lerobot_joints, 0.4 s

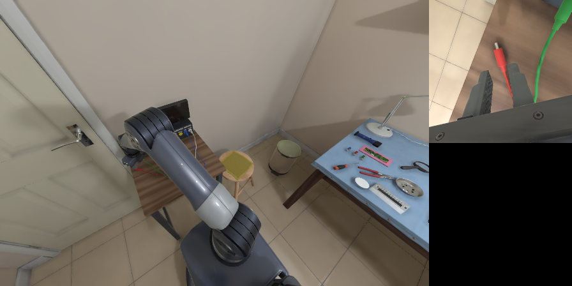R joints -20 58 64 8 44 -26, 632 228 68, 19 17 -97, 65 -76 0, 23. Torso joints 518. Base. Camera 8 111 743, 57 -37 -73, -54 -84 0
{"j1.pos": -19.7, "j2.pos": 58.2, "j3.pos": 64.4, "j4.pos": 7.8, "j5.pos": 43.6, "j6.pos": -25.9, "grip.pos": 21, "t1.pos": 518.1, "forward.pos": 0.0, "left.pos": 0.0, "turn_left.pos": 0.0}

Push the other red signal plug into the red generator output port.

{"j1.pos": -20.0, "j2.pos": 62.9, "j3.pos": 61.8, "j4.pos": 8.1, "j5.pos": 41.4, "j6.pos": -25.8, "grip.pos": 21, "t1.pos": 518.1, "forward.pos": 0.0, "left.pos": 0.0, "turn_left.pos": 0.0}
